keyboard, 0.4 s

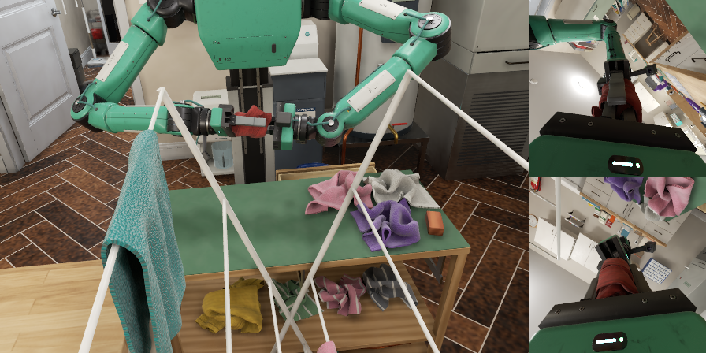R -23 451 976, 99 5 -12, 6 64 77, 46. L -63 448 981, -99 -6 12, -13 57 -81, 9. Base. Camera 1531, -2 53 85, 100 4 0

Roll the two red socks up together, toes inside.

R> x4 L> d11 s2
